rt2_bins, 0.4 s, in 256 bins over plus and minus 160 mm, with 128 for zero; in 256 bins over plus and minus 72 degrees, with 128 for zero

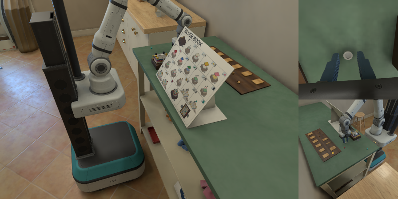R 556 16 875, 0 -1 -100, -100 0 0, 32. Base. Camera 12 -1033 1506, 23 73 -64, 95 -31 -1

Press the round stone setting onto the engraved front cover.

0 128 127 121 128 128 128 180 128 128 128
